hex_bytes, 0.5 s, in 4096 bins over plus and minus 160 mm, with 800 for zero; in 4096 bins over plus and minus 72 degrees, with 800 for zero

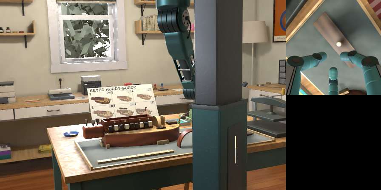R 451 330 1727, 13 99 11, -75 17 -63, 32, tips 0 -24 152, 21 12 152, -21 12 152. Base. Camera 503, 0 14 99, 100 3 0

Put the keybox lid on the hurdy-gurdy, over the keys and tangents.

8288A9BA67FE8087FAC83800800800800800800800800800800800800
